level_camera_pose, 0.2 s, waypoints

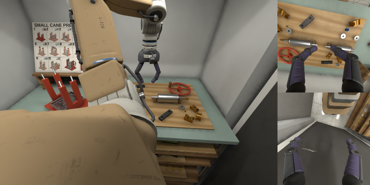R 349 181 -248, 0 100 0, -17 0 99, 126, tips 0 -74 146, 0 74 147. L 42 297 504, -1 100 -5, -99 -1 -13, 36, tips 0 27 146, 0 -26 147. Base. Head 80 36. Camera 479, 0 59 81, 100 0 0
R587545188500600500483500599126t500500500i500500500 L510574376499600495401499487036t500500500i500500500 B500500500 E500500

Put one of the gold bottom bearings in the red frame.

L523578372500600495400500497036t500500501
